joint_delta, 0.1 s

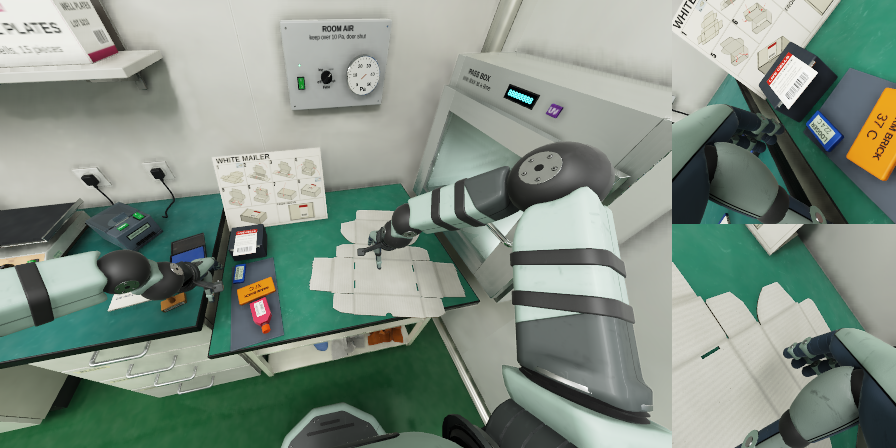R joints 127 22 24 108 28 12 -12, 535 -207 919, -9 -1 -100, 99 -4 -9, 81, tips 13 -10 103, 18 89 104, 3 90 105, -11 90 102. L joints 127 51 38 119 41 23 -32, 500 259 943, 0 0 -100, -100 0 0, 81, tips 13 10 103, 18 -89 104, 3 -89 105, -11 -90 102. Torso joints 758. Base. Camera 134 -13 1493, 69 -12 -72, -17 -99 0

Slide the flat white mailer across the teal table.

R495407423429442408553500 L501501500501501500500500
